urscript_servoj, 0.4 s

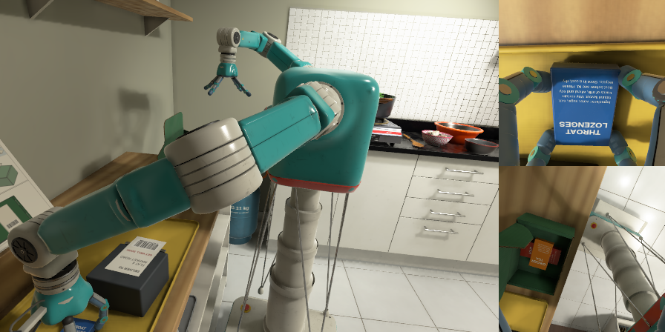R joints 105 72 -77 122 -64 89 92, 351 -220 1141, 0 0 -100, -94 35 0, 126, tips 0 -105 99, 104 0 100, 0 104 100, -104 0 100. L joints 43 82 -71 78 -85 60 53, 399 586 818, -1 0 -100, 65 76 0, 72, tips 0 45 123, 38 0 123, 0 -40 123, -42 0 123. Torso joints 480. Base. Camera 59 871 1303, 15 -92 -37, -98 -19 7
servoj([1.8370, 1.2610, -1.3518, 2.1370, -1.1113, 1.5598, 1.6125]) # right
rq_move(0) # right
set_thumb([0.000, -0.105, 0.099]) # right
set_index([0.104, 0.000, 0.100]) # right
set_middle([0.000, 0.104, 0.100]) # right
set_ring([-0.104, 0.000, 0.100]) # right
servoj([0.7436, 1.4341, -1.2323, 1.3576, -1.4828, 1.0411, 0.9294]) # left
rq_move(109) # left
set_thumb([0.000, 0.045, 0.123]) # left
set_index([0.038, 0.000, 0.123]) # left
set_middle([0.000, -0.040, 0.123]) # left
set_ring([-0.042, 0.000, 0.123]) # left
set_torso([0.480])
set_base([0.000, 0.000, 0.0000])

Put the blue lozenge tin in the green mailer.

servoj([1.8341, 1.2605, -1.3535, 2.1400, -1.1149, 1.5563, 1.6142]) # right
set_index([0.105, 0.000, 0.099]) # right
set_middle([0.000, 0.106, 0.099]) # right
set_ring([-0.105, 0.000, 0.099]) # right
servoj([0.8203, 1.5337, -1.2378, 1.4482, -1.4418, 1.1148, 0.9452]) # left
rq_move(139) # left
set_thumb([0.000, 0.037, 0.122]) # left
set_index([0.025, 0.001, 0.120]) # left
set_middle([-0.001, -0.024, 0.120]) # left
set_ring([-0.024, 0.001, 0.119]) # left
set_torso([0.482])
set_base([0.000, 0.000, 0.0002])
